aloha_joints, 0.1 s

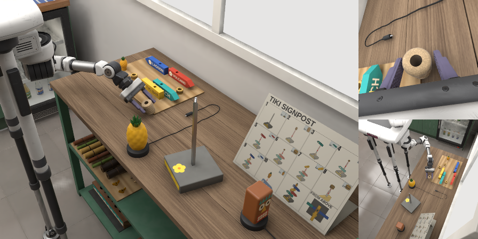R joints -79 66 107 135 110 42 34, 624 -143 47, 33 -74 -59, -93 -16 -32, 58. Torso joints 676. Base. Camera -100 -1319 1035, 48 63 -61, 80 -60 1
[-1.374, 1.155, 1.870, 2.357, 1.914, 0.735, 0.595, 0.53, 0.676, 0.000, 0.000, 0.000]

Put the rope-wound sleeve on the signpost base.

[-1.374, 1.155, 1.870, 2.357, 1.914, 0.735, 0.595, 0.16, 0.676, 0.000, 0.000, 0.000]
